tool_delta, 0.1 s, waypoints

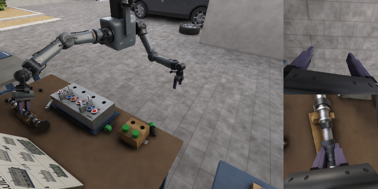R -676 627 633, -1 85 -53, -50 -46 -74, 24. L 371 859 1269, 0 100 0, 67 0 74, 94. Base. Camera 1526, 1 61 79, 100 -1 0

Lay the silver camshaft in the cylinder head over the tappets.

R500499500501513499476 L501501500 B500500500
